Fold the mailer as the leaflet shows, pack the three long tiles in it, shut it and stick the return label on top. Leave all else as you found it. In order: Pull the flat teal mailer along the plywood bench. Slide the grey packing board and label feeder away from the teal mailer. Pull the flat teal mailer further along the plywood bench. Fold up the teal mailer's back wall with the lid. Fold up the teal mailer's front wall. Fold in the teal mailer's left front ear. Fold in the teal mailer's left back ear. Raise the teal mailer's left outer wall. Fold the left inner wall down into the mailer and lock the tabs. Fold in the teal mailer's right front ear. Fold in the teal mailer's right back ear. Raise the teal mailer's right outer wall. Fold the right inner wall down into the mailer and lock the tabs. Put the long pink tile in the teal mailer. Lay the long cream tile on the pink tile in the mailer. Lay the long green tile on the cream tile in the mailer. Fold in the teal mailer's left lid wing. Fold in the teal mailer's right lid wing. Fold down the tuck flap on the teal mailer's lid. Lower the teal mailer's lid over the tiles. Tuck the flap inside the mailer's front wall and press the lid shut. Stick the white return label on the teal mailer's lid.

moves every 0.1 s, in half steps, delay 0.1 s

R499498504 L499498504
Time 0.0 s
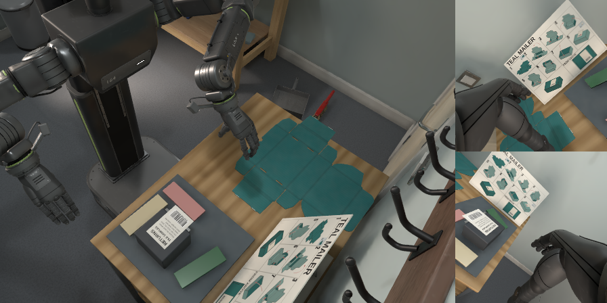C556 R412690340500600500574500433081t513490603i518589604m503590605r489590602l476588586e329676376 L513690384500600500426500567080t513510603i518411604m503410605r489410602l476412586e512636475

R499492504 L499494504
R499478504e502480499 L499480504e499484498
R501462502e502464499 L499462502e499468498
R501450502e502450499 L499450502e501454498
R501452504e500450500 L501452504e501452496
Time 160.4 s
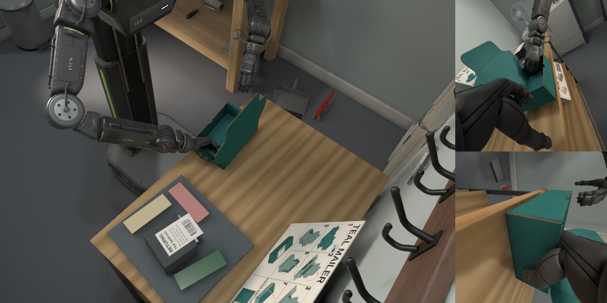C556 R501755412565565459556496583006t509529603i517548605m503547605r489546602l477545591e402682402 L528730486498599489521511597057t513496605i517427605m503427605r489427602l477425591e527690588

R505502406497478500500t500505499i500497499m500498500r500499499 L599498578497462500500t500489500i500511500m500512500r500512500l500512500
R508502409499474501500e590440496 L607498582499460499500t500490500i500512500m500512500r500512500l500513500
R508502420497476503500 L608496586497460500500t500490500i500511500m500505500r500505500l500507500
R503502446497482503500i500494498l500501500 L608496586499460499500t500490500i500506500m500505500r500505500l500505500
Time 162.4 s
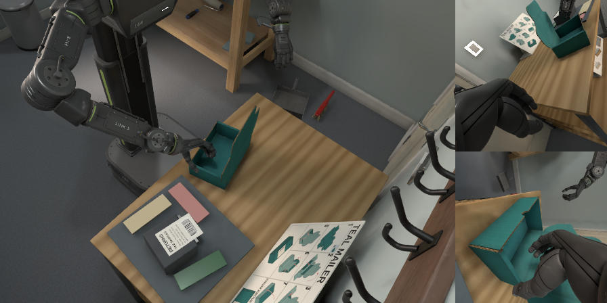C556 R489737402552577462559500581062t512502605i518577605m503576606r489577602l477576591e398652396 L559729510503599486482514597018t512476605i517446605m504446605r490445602l477443592e524672604

R449478535530538517500
R450476533530538517500
R449476535529536519500
R449476535529536519500
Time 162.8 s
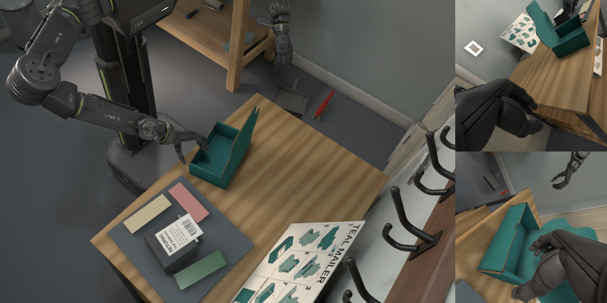C556 R481734407537587466574494567064t512501605i518577605m503577605r489578602l477579590e391650397 L559729510503599486482514597018t512476605i517446605m504446605r490445602l477443592e524672604

R449478535529536519500e447498508
R450478533530536517500e438512511
R450478533530538517500e438520514
R449478532530536517500e440520515
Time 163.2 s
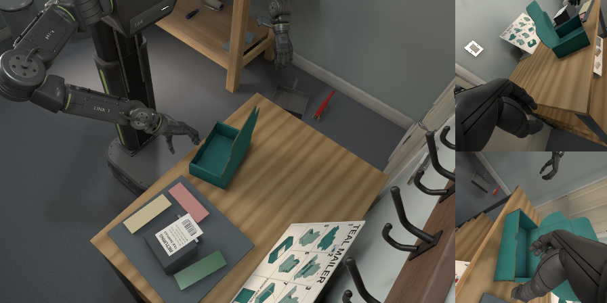C556 R473731412522594475586493550064t512501605i518577605m503577605r489578602l477579590e382650399 L559729510502599486482514597018t512476605i517446605m504446605r490445602l477443592e524672604

R448478533528536517500e444518516
R449478532528536517500e446516521
R448478533529538519500e447514522
R449478532530538517500
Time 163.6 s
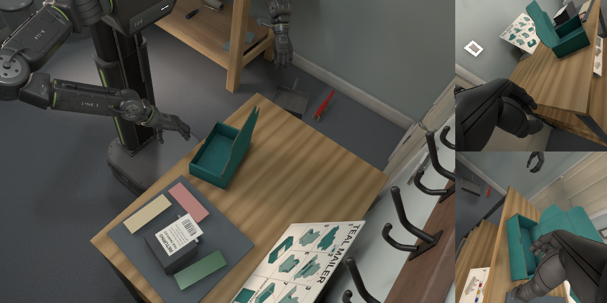C556 R465728417510599486595495531064t512501605i518577605m503577605r489578602l477579590e373653402 L559729510503599486482514597018t512476605i517446605m504446605r490445602l477443592e524672604

R452480529528534517500
R467486521519524512500
hold
hold
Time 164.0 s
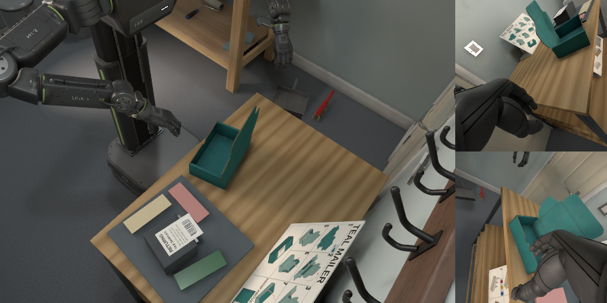C556 R458725422500600499599500514064t512501605i518577605m503577605r489578602l477579590e367654404 L559729510503599486482514597018t512476605i517446605m504446605r490445602l477443592e524672604

hold
hold
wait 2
R497498500
R494498500
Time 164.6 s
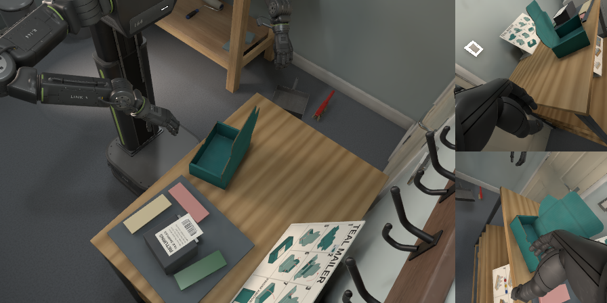C556 R458725422499600500599501512064t512501605i518577605m503577605r489578602l477579590e367654404 L559729510503599486482514597018t512476605i517446605m504446605r490445602l477443592e524672604

R493498499 L497498503
hold
L497498503
hold
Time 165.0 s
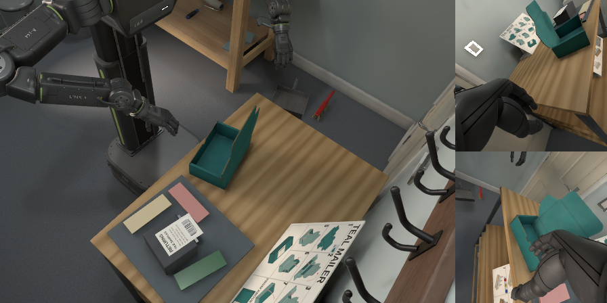C556 R457724422500600500599500512064t512501605i518577605m503577605r489578602l477579590e366654405 L559729510503599486482514597018t512476605i517446605m504446605r490445602l477443592e524672604

hold
hold
B502494502
B507482506
B512469511
